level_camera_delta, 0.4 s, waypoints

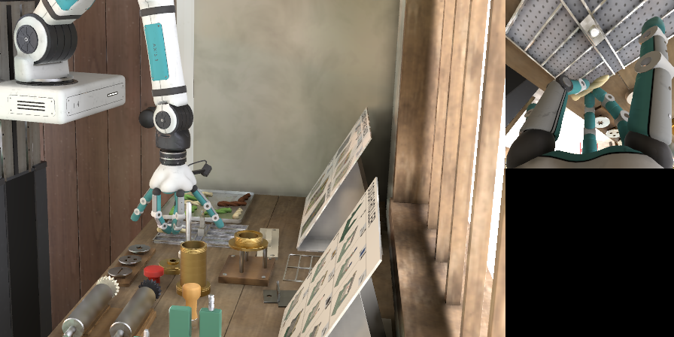R -168 565 1744, 0 100 0, -19 0 -98, 11, tips 0 -15 146, 101 -33 139, 8 10 146, -8 10 146, -101 -33 139. Base. Camera 1423, 1 24 97, 100 -2 0

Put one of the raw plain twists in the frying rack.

R500514500500500500497t500501500i500500500m500499500r501499500l500500500
